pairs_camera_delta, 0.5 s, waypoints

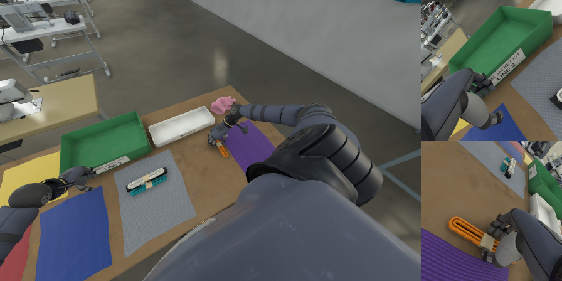R 45 18 811, 0 56 83, -89 37 -25, 36, tips 15 22 124, 21 73 125, 4 74 125, -12 74 122, -28 76 109. L -508 176 601, 0 56 83, 34 78 -52, 44, tips 15 -18 124, 21 -77 126, 4 -76 125, -13 -77 122, -27 -79 109. Base. Head -40 56. Camera 699, 0 -56 -83

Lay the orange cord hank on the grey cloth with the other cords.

R: position x=+0 y=+1 z=+2 rotation rx=+0.1 ry=+0.1 rz=+0.0 grip=-7 thumb thumb_x=+0 thumb_y=+2 thumb_z=+0 index index_x=+0 index_y=-4 index_z=+0 middle middle_x=+0 middle_y=-5 middle_z=+0 ring ring_x=+0 ring_y=-6 ring_z=+0 little little_x=+0 little_y=-6 little_z=+0 | L: position x=+0 y=+0 z=+0 grip=+1 thumb thumb_x=+0 thumb_y=+0 thumb_z=+0 index index_x=+0 index_y=+0 index_z=+0 middle middle_x=+0 middle_y=+0 middle_z=+0 ring ring_x=+0 ring_y=+0 ring_z=+0 little little_x=+0 little_y=+0 little_z=+0
